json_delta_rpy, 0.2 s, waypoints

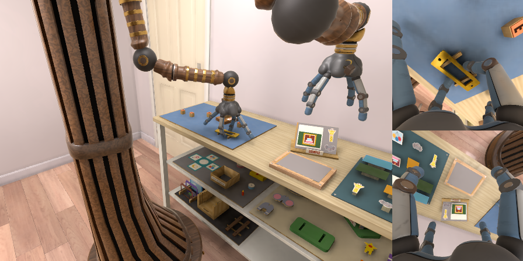R 644 -388 284, 0 0 -100, 0 100 0, 195, tips 0 -110 179, 109 0 179, 0 109 179, -109 0 179. L 503 48 29, -1 0 -100, 89 46 -1, 41, tips 0 31 179, 144 0 159, 0 -30 179, -142 0 161. Base. Camera -112 -875 539, 38 82 -42, 91 -42 -1

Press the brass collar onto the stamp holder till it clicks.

{"right": {"position": {"x": 0.1, "y": 0.0, "z": 0.1}, "thumb": {"thumb_x": 0.0, "thumb_y": 0.1, "thumb_z": 0.0}, "middle": {"middle_x": 0.0, "middle_y": -0.1, "middle_z": 0.0}}, "left": {"position": {"x": 5.2, "y": 8.1, "z": 11.8}, "rotation": {"roll": 0.1, "pitch": 0.1, "yaw": 3.8}, "grip": 0.13, "thumb": {"thumb_x": 0.0, "thumb_y": -19.7, "thumb_z": -10.8}, "index": {"index_x": -8.0, "index_y": 0.0, "index_z": 6.0}, "middle": {"middle_x": 0.0, "middle_y": 29.0, "middle_z": -16.5}, "ring": {"ring_x": 7.1, "ring_y": 0.0, "ring_z": 5.6}}, "base": {"forward": 0.2, "left": -0.1, "turn_left": 0.0}}
